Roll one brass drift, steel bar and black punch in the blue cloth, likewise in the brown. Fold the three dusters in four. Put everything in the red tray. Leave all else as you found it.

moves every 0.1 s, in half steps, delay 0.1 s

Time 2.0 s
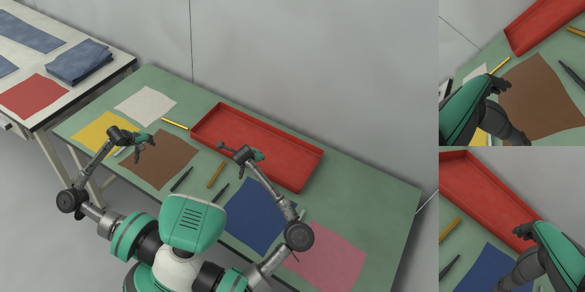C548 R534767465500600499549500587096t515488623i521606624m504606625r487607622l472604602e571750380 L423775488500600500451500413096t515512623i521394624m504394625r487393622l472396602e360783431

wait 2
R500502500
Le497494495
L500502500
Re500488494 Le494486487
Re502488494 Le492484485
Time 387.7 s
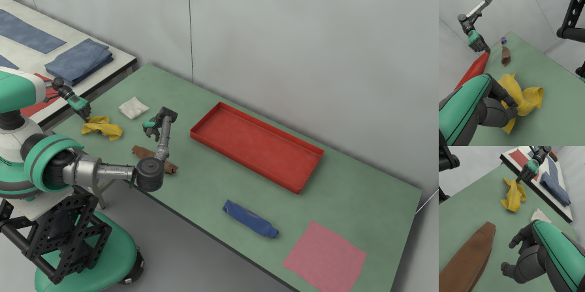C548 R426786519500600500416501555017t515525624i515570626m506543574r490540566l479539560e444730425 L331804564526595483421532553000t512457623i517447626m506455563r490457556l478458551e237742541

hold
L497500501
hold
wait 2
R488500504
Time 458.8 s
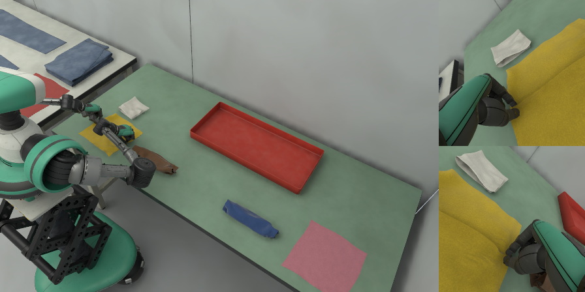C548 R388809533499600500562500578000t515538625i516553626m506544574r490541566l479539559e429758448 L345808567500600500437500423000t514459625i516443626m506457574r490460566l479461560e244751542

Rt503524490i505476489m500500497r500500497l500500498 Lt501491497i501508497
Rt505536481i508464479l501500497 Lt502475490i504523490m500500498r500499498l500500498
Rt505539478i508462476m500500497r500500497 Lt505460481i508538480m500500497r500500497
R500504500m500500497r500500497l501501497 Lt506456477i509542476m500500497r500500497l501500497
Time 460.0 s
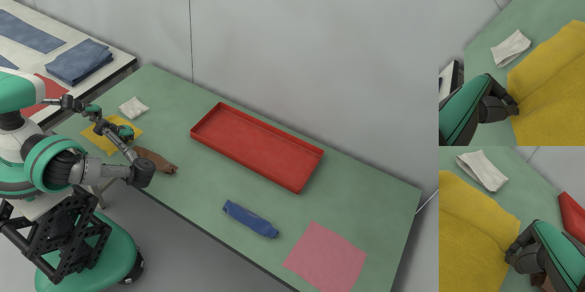C548 R388809533500600500562500578000t514541624i517550625m506544564r490541557l479541552e429758448 L345808567500600500437500423000t515457625i516444627m506456565r490459558l479460552e244751542

Rt506538479 Lm500499498r499499499l500499499
Rr500502499 Ll500499499
Lr500499499
Ri508462475 Lr500499499
Lr500499499
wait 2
R500502500
R500500500 L498504499
R502494501 L498500499
R501488503 L499492502
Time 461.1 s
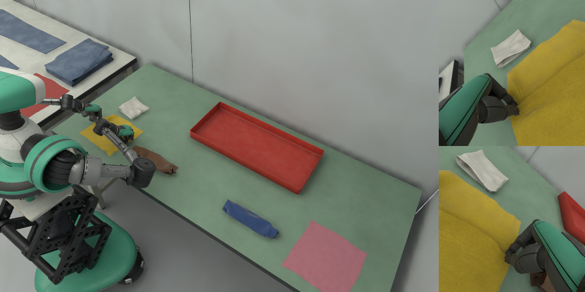C548 R388809533500600500562500578000t514541624i517550625m506545562r490543556l478542551e429758448 L345808566500600500437499423000t515457625i516444627m506455563r490457556l478458551e244751542

R501482503 L499484502
R499478502 L499476502
R501472503 L499472502
R503470505501500498500 L503470505503500499500
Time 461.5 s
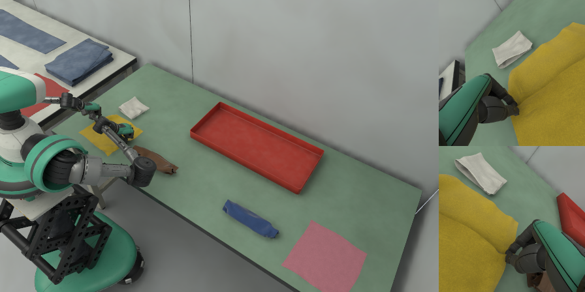C548 R388806533500600500562500578000t513542624i517550625m506545562r490543556l478542551e430757448 L345806567499600499437499423000t515457625i516444627m506455563r490457556l478458551e244750543

R504468506 L504468506
R504468508503500499500 L504468506503500497500
R506468508503500497500 L506466506
R508468509 L508468509503500499500
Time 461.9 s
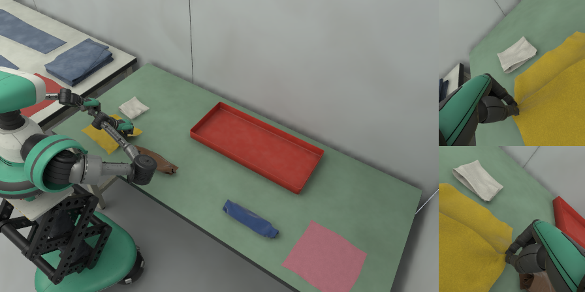C548 R389799534500600501562499578000t513542624i517550625m506545562r490543556l478542551e430755450 L345799568501600501437501423000t515457625i516444627m506455563r490457556l478458551e244748543

R508468509503500499500e506482506 L508468509503500499500
R508470509503500499500 L507470511503500497500
R509470510503500497500 L509470510
R509470511 L509472510503502497500
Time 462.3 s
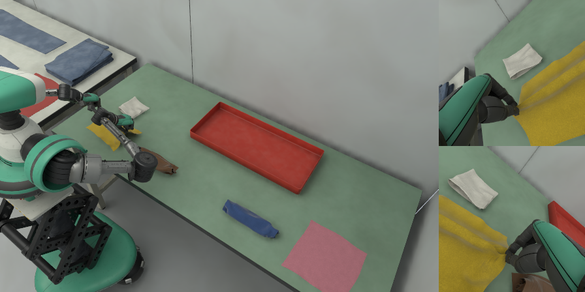C548 R390793536502600503562497578000t513542624i517550625m506545562r490543556l478542551e431752451 L347793570502600503437503423000t515457625i516444627m506455563r490457556l478458551e245747544

R509470511503500497500 L511472512
R511472512 L510470514503500497500
R510472514503500497500 L510472514e509492510
R512472515 L510472514503500497500
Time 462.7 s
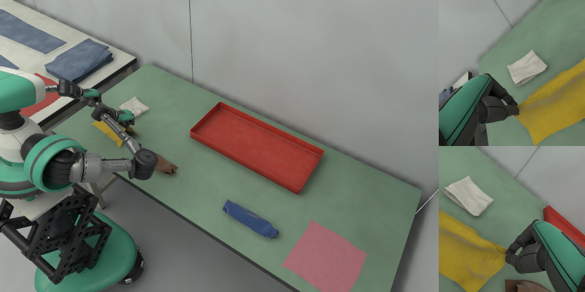C548 R392787539504600505562494578000t513542624i517550625m506545562r490543556l478542551e432750452 L349787572504600504436506423000t515457625i516444627m506455563r490457556l478458551e246746546

R512474515503500497500 L511474516505500497500
R513474517 L513474517
R513476517505500497500 L515474518503500499500
R515476518 L515474518503500497500
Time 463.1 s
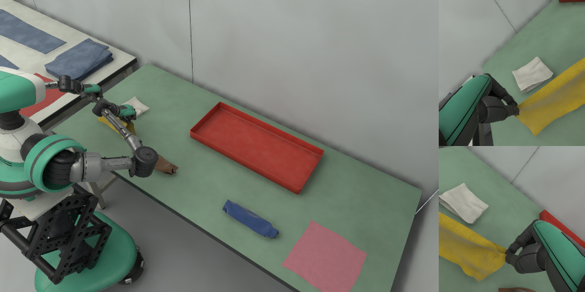C548 R395782542506600506562491578000t513542624i517550625m506545562r490543556l478542551e432748454 L352782576505600507437509423000t515457625i516444627m506455563r490457556l478458551e248745547

R515478518503500499500 L514476520503500497500
R515478518503500499500 L514478520503500497500
R515478518503500497500 L514480520503500497500
R514480520503500497500 L515482518505500497500
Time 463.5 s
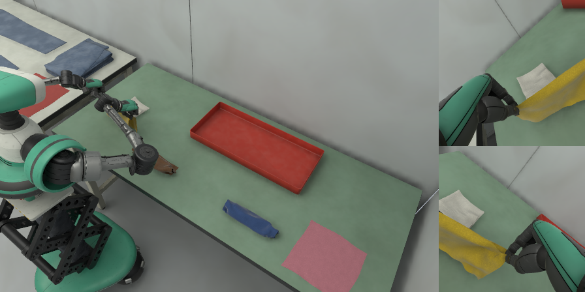C548 R398777546507599509562489578000t513542624i517550625m506545562r490543556l478542551e432746455 L355777580507599509437511423000t515457625i516444627m506455563r490457556l478458551e251746549

R514484520503500497500 L515482518
R511486516e503488505 L514486515503500499500
R513488513503500499500e503488503 L510490514
R508492509503500499500 L507492511503500499500
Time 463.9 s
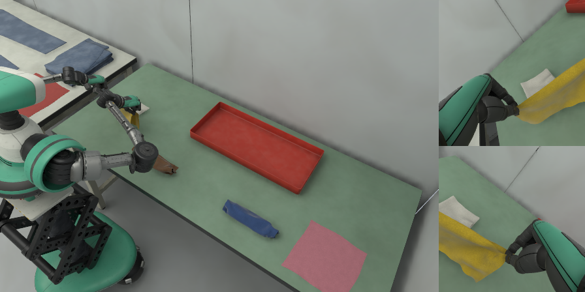C548 R401774550509599510562487578000t513542624i517550625m506545562r490543556l478542551e432744457 L358773583508599511437514424000t515457625i516444627m506455563r490457556l478458551e255746550

R506496506 L506492508
hold
hold
hold
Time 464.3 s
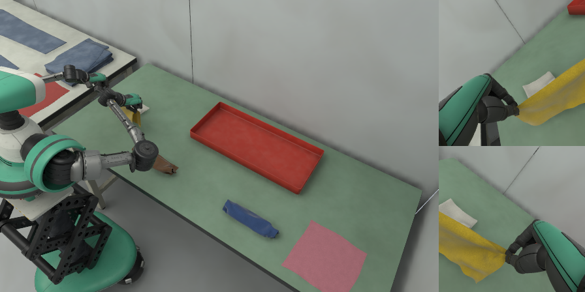C548 R402773551509599511561485578000t513542624i517550625m506545562r490543556l478542551e432743457 L359772585509599512437515424000t515457625i516444627m506455563r490457556l478458551e256746551

hold
L500500500
hold
hold
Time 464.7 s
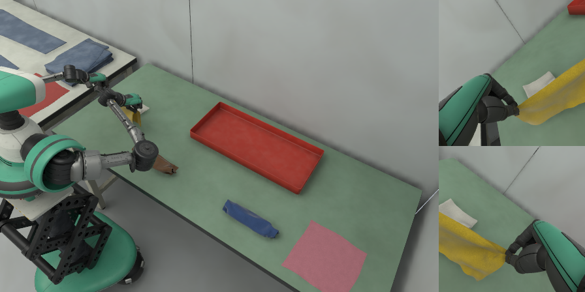C548 R402773551509599511561485578000t513542624i517550625m506545562r490543556l478542551e432743457 L359772585509599512437515424000t515457625i516444627m506455563r490457556l478458551e256746551

hold
R500498500
hold
hold
hold
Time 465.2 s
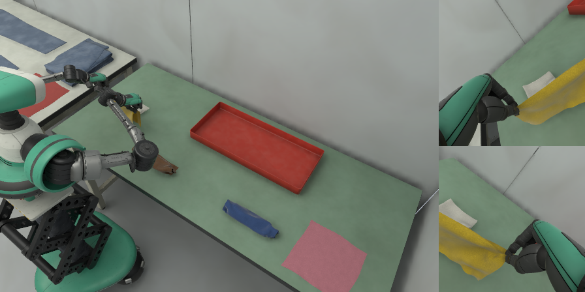C548 R402773551509599511561485578000t513542624i517550625m506545562r490543556l478542551e432743457 L359772585509599512437515424000t515457625i516444627m506455563r490457556l478458551e256746551

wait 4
R499502497 L499502497
R497504495503500499500 L497504497501500498500
R496506492 L496506494
R496506492503500499500 L494506494503500499500
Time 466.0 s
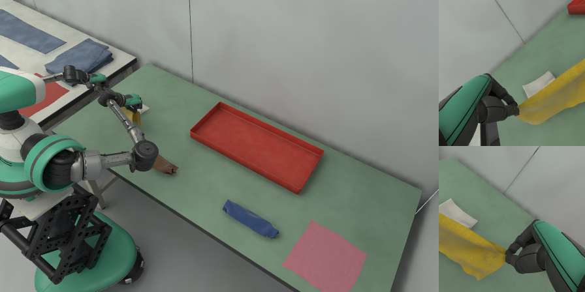C548 R402773551510599512561485577000t513542624i517550625m506545562r490543556l478542551e432743457 L359773585509599512437515424000t515457625i516444627m506455563r490457556l478458551e256746550

R493510489503500499500 L492508491503500497500
R491512489503500497500 L491512489503500497500
R492512487503500497500 L489514488503500497500
R491512484503500497500 L487514487503500497500
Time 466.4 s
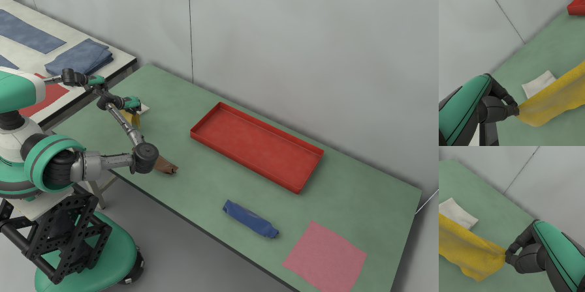C548 R401775549511598514561482577000t513541624i517550625m506545562r490543556l478542551e433745455 L358775584511598514437518424000t515457625i516444627m506455563r490457556l478458551e253746549

R489514482 L486516487
R487516481503500499500 L486516485503500499500
R487516483503500499500 L487516483503500499500
R487516483503500499500 L486514480503500499500
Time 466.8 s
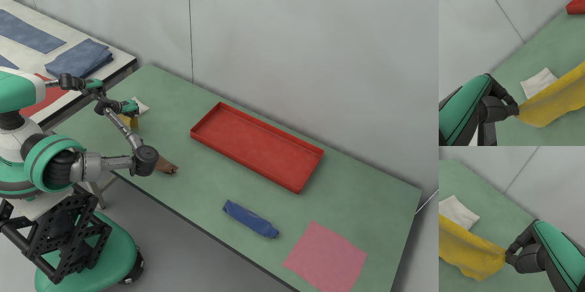C548 R399778546512598516561480577000t513541624i517550625m506545562r490543556l478542551e433747453 L355778581513598516437520425000t515457625i516444627m506455563r490457556l478458551e249746547

R487516483501502498500 L486514480503500499500
R487516483501502498500 L486516480
R485514482503500497500 L487516483501500498500
R487516483e502504494 L487516483501500498500
